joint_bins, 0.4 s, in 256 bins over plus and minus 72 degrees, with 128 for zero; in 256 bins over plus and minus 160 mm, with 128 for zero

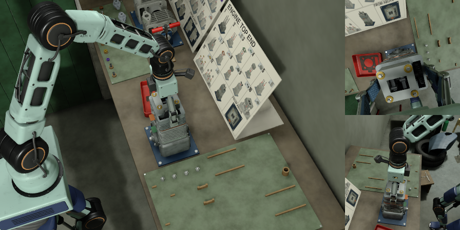R joints -27 27 -12 110 8 44 10, 470 135 184, 0 0 -100, 1 -100 0, 113. Torso joints 400. Base. Camera 258 -830 1469, 14 58 -80, 95 -31 -7

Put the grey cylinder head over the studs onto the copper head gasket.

129 130 129 127 129 127 127 247 128 128 128 128
